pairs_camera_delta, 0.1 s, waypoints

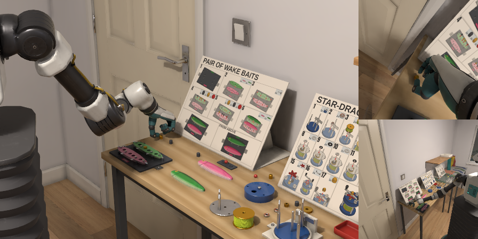R -64 62 2049, 2 93 38, 76 -26 59, 8, tips 17 31 107, 18 64 108, 6 44 74, -10 40 66, -21 39 60. Base. Camera 837, -2 -93 -38

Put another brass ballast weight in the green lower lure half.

position x=+0 y=+3 z=+1 grip=-1 thumb thumb_x=+0 thumb_y=+0 thumb_z=+0 index index_x=+0 index_y=+0 index_z=+0 middle middle_x=-1 middle_y=+0 middle_z=+0 ring ring_x=+0 ring_y=+0 ring_z=+0 little little_x=+0 little_y=+0 little_z=+0 | base forward=+0 left=+0 turn_left=+0.0
